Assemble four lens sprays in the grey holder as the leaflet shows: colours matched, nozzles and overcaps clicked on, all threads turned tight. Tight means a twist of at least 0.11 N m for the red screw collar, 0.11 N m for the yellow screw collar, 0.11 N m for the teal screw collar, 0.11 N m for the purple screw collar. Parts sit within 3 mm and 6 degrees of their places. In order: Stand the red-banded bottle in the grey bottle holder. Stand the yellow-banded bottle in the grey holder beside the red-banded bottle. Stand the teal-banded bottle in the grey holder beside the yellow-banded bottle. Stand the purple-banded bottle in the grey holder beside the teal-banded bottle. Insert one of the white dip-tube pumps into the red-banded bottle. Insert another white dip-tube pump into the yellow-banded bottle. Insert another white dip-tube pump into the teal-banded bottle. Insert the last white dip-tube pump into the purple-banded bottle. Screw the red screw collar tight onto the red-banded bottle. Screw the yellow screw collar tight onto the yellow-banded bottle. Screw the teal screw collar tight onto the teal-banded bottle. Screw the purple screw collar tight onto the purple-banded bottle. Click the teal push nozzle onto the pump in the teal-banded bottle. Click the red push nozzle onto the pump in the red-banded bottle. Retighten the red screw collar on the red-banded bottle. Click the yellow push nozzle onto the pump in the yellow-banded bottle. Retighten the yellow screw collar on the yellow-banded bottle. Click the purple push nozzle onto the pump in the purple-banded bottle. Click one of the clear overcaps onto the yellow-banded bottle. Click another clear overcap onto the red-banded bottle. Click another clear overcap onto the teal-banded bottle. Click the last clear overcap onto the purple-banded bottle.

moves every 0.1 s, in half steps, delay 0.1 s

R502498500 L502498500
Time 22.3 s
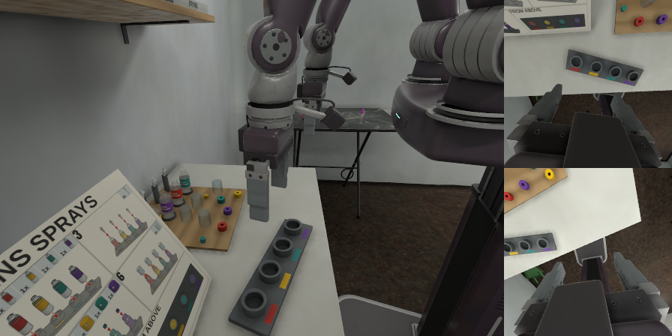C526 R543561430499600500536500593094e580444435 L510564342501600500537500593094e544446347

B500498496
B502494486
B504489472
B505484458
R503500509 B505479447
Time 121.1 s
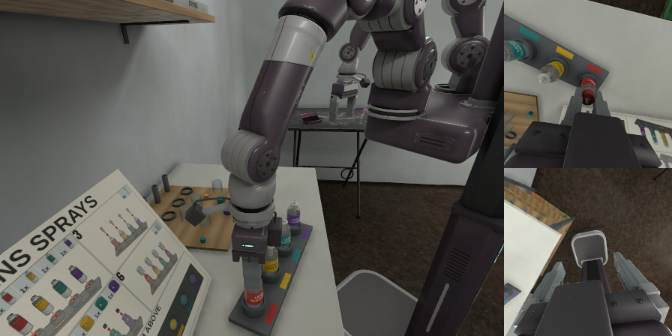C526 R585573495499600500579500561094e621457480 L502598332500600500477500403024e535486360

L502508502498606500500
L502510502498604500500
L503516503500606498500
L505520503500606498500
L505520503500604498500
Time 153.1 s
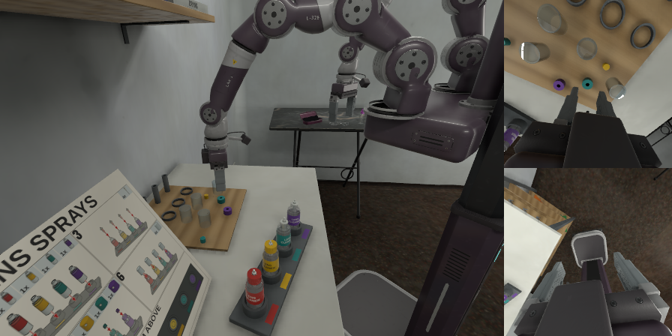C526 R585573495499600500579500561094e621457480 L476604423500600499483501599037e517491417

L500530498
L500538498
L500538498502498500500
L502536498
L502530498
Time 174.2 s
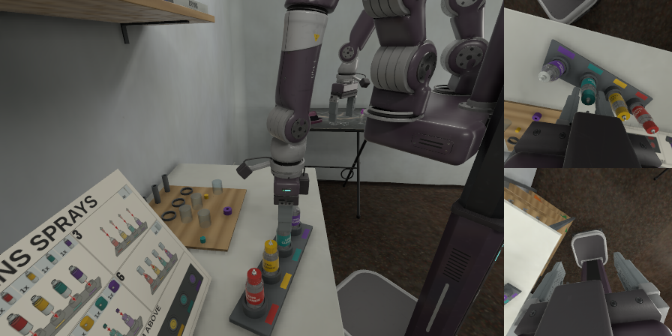C526 R585573495499600500579500561094e621457480 L520597368501600500499500400033e537473378

L502498500500460502500
hold
hold
L502500500500506500500
L502504500500528500500
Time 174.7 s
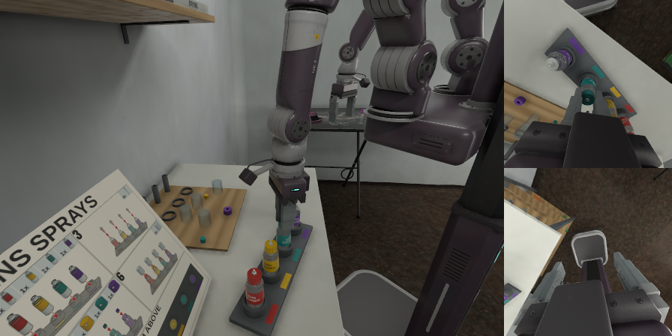C526 R585573495499600500579500561094e621457480 L520597368500600500523500403024e537473378

L502508500498554500500
L502510500498578500500
L502510500500596498500
L504510501500602498500
L503510503500602500500
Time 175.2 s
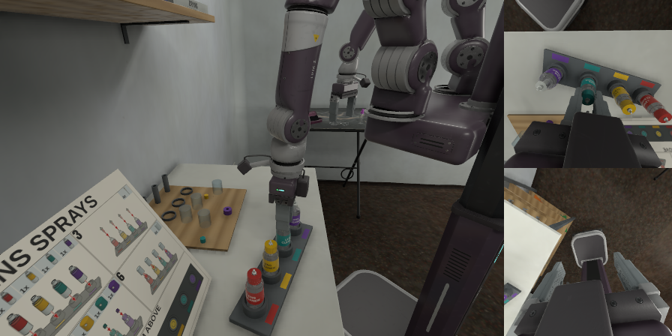C526 R585573495499600500579500561094e621457480 L519597368500600500459500409024e536473378

L503510503498602500500
L503510503498604498500
L505516503500604498500
L505522503500602498500
L505522503498602498500
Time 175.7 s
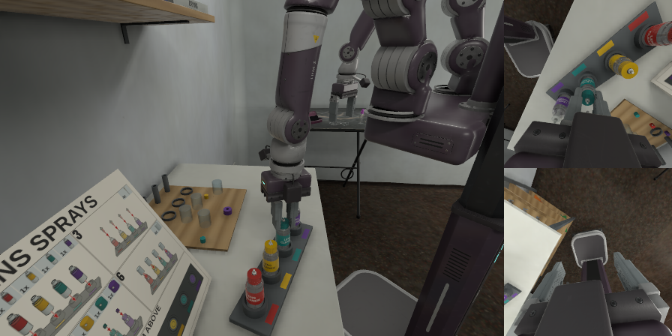C526 R585573495499600500579500561094e621457480 L519598368499600500402499482024e536473377

L507522504499604496500
L507520504501604496500
L507518504501604496500
L507518504499602496500
L507516504498602498500
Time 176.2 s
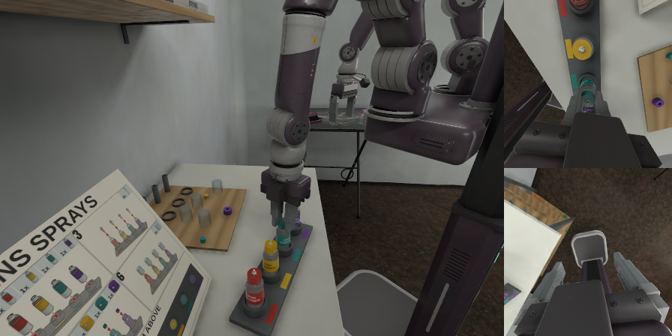C526 R585573495499600500579500561094e621457480 L519599368499600499430500571024e535474377

L507516504500604498500
L508514502501598496500
L508504502501562496500
L507492504501522496490
L508490502
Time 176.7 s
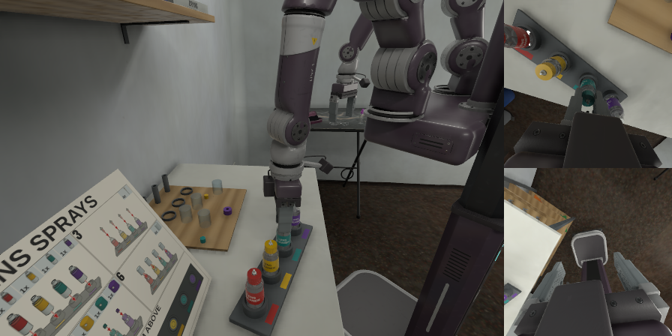C526 R585573495499600500579500561094e621457480 L519599368499600500497500600024e535474377

L508494502500502498500
L507496504
hold
hold
hold
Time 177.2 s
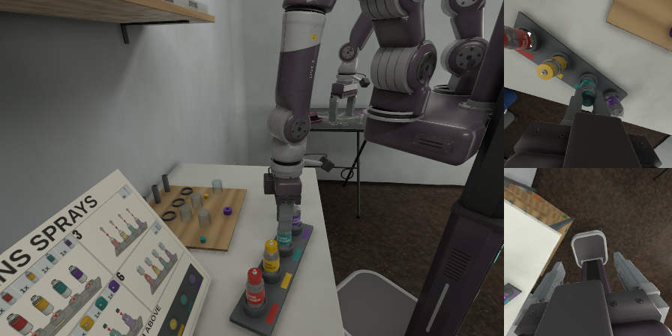C526 R585573495499600500579500561094e621457480 L519598368500600499498501600023e535473377

L506504501
L506506501
hold
L506500501500500498510
L506500501500500498509
L504500501
